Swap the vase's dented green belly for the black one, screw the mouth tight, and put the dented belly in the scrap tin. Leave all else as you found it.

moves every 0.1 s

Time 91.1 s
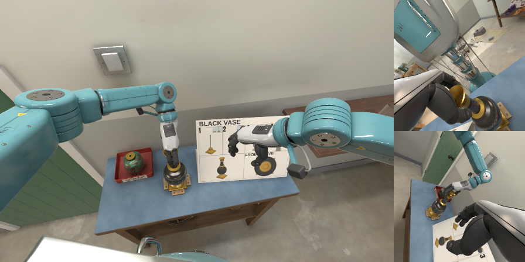C549 R533601315500600500422500563046t515517624i524577625m506578626e618553268 L476629334499600500459500591041t515481624i524426625m506426625e426558312

L500500499500444500500e447500484
L500500499500444500500
L500500499500445499500
L500500500501446499500e458490480
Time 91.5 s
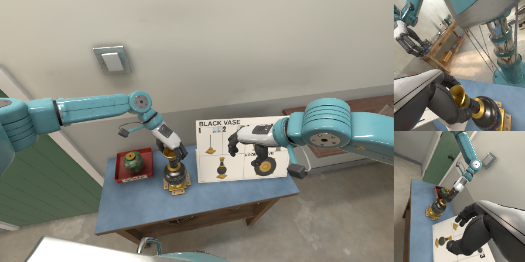C549 R533601315500600500422500563046t515517624i524577625m506578626e618553268 L476629334499600500405499532040t515481624i524426625m506426625e405558304

L500499500501450500500e468481486
L500499499500458499500
L500499498500466499500
L501499498500469499500e488499491
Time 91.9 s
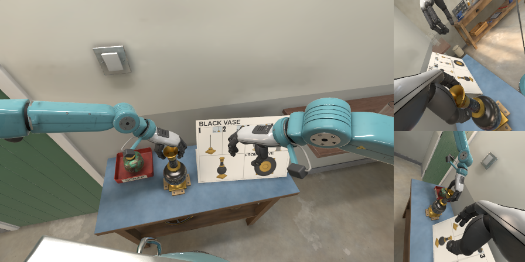C549 R533601315500600500422500563046t515517624i524577625m506578626e618553268 L476629334499600500404499473040t515481624i524426625m506426625e395551300

L501499499500467499500e489517486
L501500499500464500500e491531482
L500500501501462500500e497538482
L500500502501456500500e506541485
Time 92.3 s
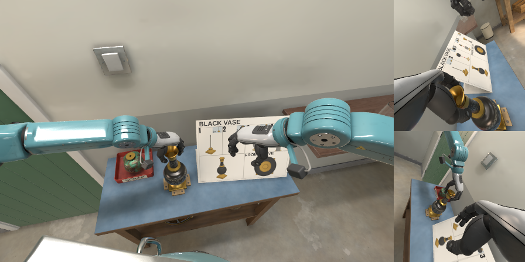C549 R533601315500600500422500563046t515517624i524577625m506578626e618553269 L476629334500600499431499427040t515481624i524426625m506426625e392562293

L500500502501449500500
L500499502501444500500
L500499501501443500500i500501500m500501500
L500500500500444501500t500496500i500504500m500505500e546529509
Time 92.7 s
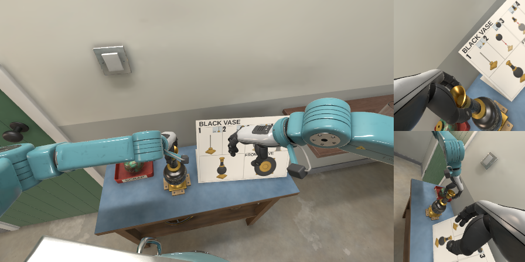C549 R533601315500600500422500563046t515517624i524577625m506578626e618553269 L476629334501600500506500400040t515481624i524426625m506426625e403578292

L500501500500445501500i500504500
L500501500500456502500i500504500m500505500
L501501499499471502500t500501500i500504500m500505500
L500500499499486501500i500504500m500504500
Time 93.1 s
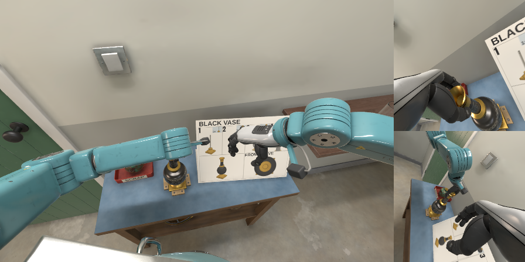C549 R533601315500600500422500563046t515517624i524577625m506578626e618553269 L476629334500600500558499419032t515479624i524432625m506432625e420587294

L500500499i500504500m500499500
Li500504500m500499500
L501500499500500501500t501491499i499504499m500505498
Lt502477495i498510497m500513496
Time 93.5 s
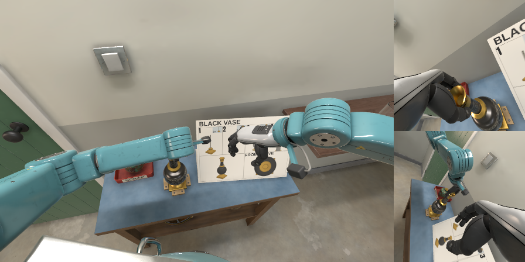C549 R533601315500600500422500563046t515517624i524577625m506578626e618553268 L476629334500600500559500420028t515476624i524434625m506433625e421587294

L501501500500500500500t503466489i498516494m499518493
Lt503469489i498517494m499517493
L500500500t503468489i498518494m499519493
L500500500500506500500
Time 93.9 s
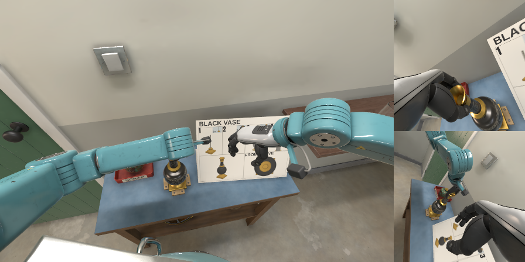C549 R533601315500600500422500563046t515517624i524577625m506578626e618553269 L476629334500600500559500419025t515474623i524434625m506434625e421587294

L500500500500513500500t503469488e486492501
L500500500499529499500m500518492
L500500501499545499500
L500500500499554499500
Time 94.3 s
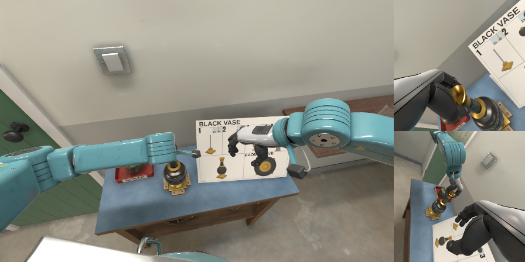C549 R533602315500600500422500563046t515517624i524577625m506578626e618553269 L476629334499600501512501401025t516474623i525435625m507434625e410582293

L501500499498556500500e454469494
L501500500498556500500
L501501499498556499500
L500501498498550499500e482467503
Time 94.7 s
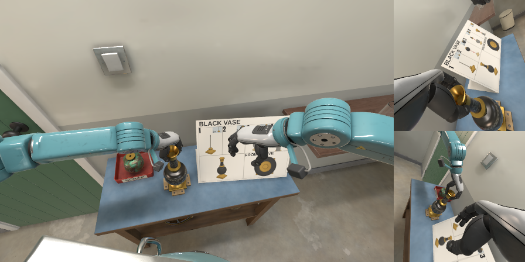C549 R533601315500600500422500563046t515517624i524577625m506578626e618553268 L476629334499600501435500424025t516474623i525434625m507434625e394569291

L500501498498543499500
L500501499498539500500
L500501500499537501500
L500501500499537501500
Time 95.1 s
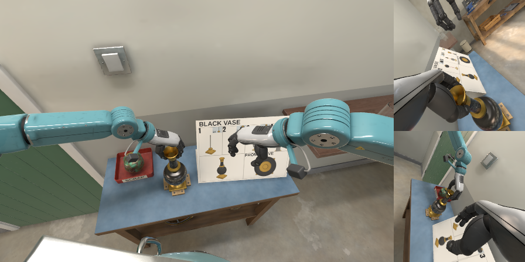C549 R533602315500600500422500563046t515517624i524577625m506578626e618553268 L476629334500600500406500465025t516474623i525435625m507434625e393559295

L500501500499537501500
L500501500499541501500
L500501500499547501500
L500501500500552501500
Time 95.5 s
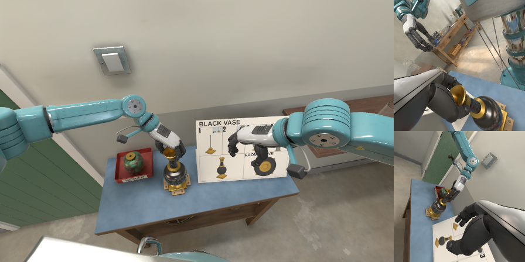C549 R533602315500600500422500563046t515517624i524577625m506578626e618553269 L476629334501600500406501534025t516474623i525434625m507434625e401561301

L500501500500555501500e546503524
L500501500500557502500
L500501500501557502500
L500501500501557502500e553493516
